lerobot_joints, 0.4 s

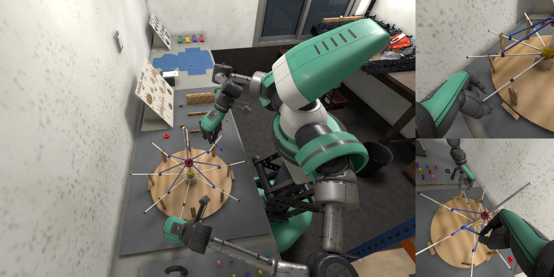R joints 97 44 -65 133 71 -88 56, 411 -30 229, 0 0 -100, 87 49 0, 0, tips 15 40 125, 16 54 126, 6 44 68, -10 41 62, -22 40 56. L joints 64 64 -53 98 88 -55 5, 571 239 75, -11 -26 -96, -91 41 -1, 16, tips 15 -23 125, 16 -65 126, 6 -43 74, -10 -40 66, -22 -39 60. Torso joints 173. Base. Camera 494 516 826, -8 -68 -73, -99 14 -2
{"right_j1.pos": 97.5, "right_j2.pos": 43.9, "right_j3.pos": -65.0, "right_j4.pos": 133.4, "right_j5.pos": 70.6, "right_j6.pos": -88.5, "right_j7.pos": 56.4, "right_grip.pos": 0, "right_thumb_x.pos": 15.0, "right_thumb_y.pos": 39.6, "right_thumb_z.pos": 125.1, "right_index_x.pos": 16.4, "right_index_y.pos": 54.1, "right_index_z.pos": 126.3, "right_middle_x.pos": 6.4, "right_middle_y.pos": 43.6, "right_middle_z.pos": 68.4, "right_ring_x.pos": -9.7, "right_ring_y.pos": 40.8, "right_ring_z.pos": 61.6, "right_little_x.pos": -21.7, "right_little_y.pos": 40.1, "right_little_z.pos": 55.5, "left_j1.pos": 63.8, "left_j2.pos": 64.3, "left_j3.pos": -52.8, "left_j4.pos": 98.0, "left_j5.pos": 87.7, "left_j6.pos": -54.8, "left_j7.pos": 5.3, "left_grip.pos": 16, "left_thumb_x.pos": 15.2, "left_thumb_y.pos": -23.5, "left_thumb_z.pos": 124.7, "left_index_x.pos": 15.5, "left_index_y.pos": -64.8, "left_index_z.pos": 125.7, "left_middle_x.pos": 6.3, "left_middle_y.pos": -43.3, "left_middle_z.pos": 74.1, "left_ring_x.pos": -10.0, "left_ring_y.pos": -39.9, "left_ring_z.pos": 65.9, "left_little_x.pos": -21.6, "left_little_y.pos": -39.0, "left_little_z.pos": 59.9, "t1.pos": 173.4, "forward.pos": 0.0, "left.pos": 0.0, "turn_left.pos": 0.0}

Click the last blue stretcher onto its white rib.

{"right_j1.pos": 97.4, "right_j2.pos": 43.9, "right_j3.pos": -65.0, "right_j4.pos": 133.4, "right_j5.pos": 70.6, "right_j6.pos": -88.4, "right_j7.pos": 56.4, "right_grip.pos": 0, "right_thumb_x.pos": 15.8, "right_thumb_y.pos": 45.5, "right_thumb_z.pos": 123.5, "right_index_x.pos": 17.3, "right_index_y.pos": 48.2, "right_index_z.pos": 124.5, "right_middle_x.pos": 6.4, "right_middle_y.pos": 43.6, "right_middle_z.pos": 68.3, "right_ring_x.pos": -9.8, "right_ring_y.pos": 41.0, "right_ring_z.pos": 61.6, "right_little_x.pos": -21.4, "right_little_y.pos": 40.1, "right_little_z.pos": 55.4, "left_j1.pos": 64.0, "left_j2.pos": 59.4, "left_j3.pos": -54.6, "left_j4.pos": 93.8, "left_j5.pos": 82.5, "left_j6.pos": -53.6, "left_j7.pos": 10.5, "left_grip.pos": 0, "left_thumb_x.pos": 15.3, "left_thumb_y.pos": -31.9, "left_thumb_z.pos": 124.6, "left_index_x.pos": 15.6, "left_index_y.pos": -60.9, "left_index_z.pos": 125.5, "left_middle_x.pos": 6.3, "left_middle_y.pos": -43.3, "left_middle_z.pos": 75.1, "left_ring_x.pos": -10.0, "left_ring_y.pos": -40.9, "left_ring_z.pos": 65.9, "left_little_x.pos": -20.6, "left_little_y.pos": -39.0, "left_little_z.pos": 59.9, "t1.pos": 173.5, "forward.pos": 0.0, "left.pos": 0.0, "turn_left.pos": 0.0}
